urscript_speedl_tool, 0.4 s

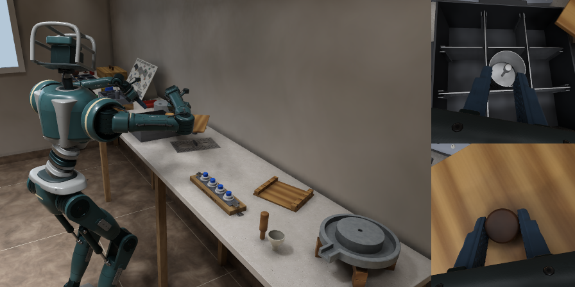R -149 623 1814, 23 81 55, 93 0 -38, 35. L -394 617 1980, 63 75 20, 32 -1 -95, 27. Base. Camera 777, 1 39 92, 100 -4 0

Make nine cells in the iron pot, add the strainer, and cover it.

speedl(in_tool([0.080, -0.218, 0.059, 0.40, 0.00, -0.56]), a=5) # right
rq_move(212) # right
speedl(in_tool([-0.005, -0.049, -0.224, -0.35, 0.28, 0.37]), a=5) # left
rq_move(192) # left
set_base([0.000, 0.000, 0.000])
